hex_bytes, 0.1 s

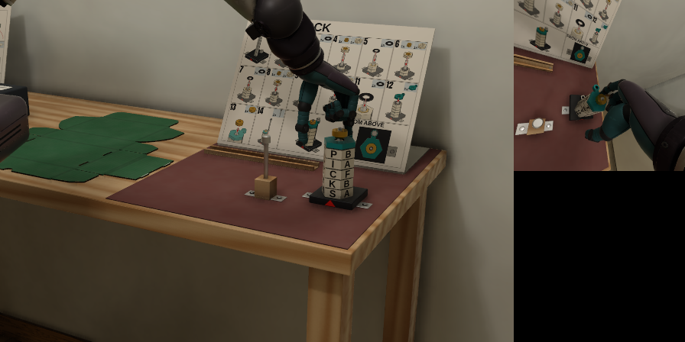R 117 336 1190, 0 100 0, 84 0 54, 55, tips 15 1 124, 17 99 124, 6 44 74, -10 40 66, -22 39 60. Base. Camera 465, 0 32 95, 100 -1 0

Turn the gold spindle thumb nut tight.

7E57CF8028008008007048008008007FC7ED805800800800800800800800800800800800800
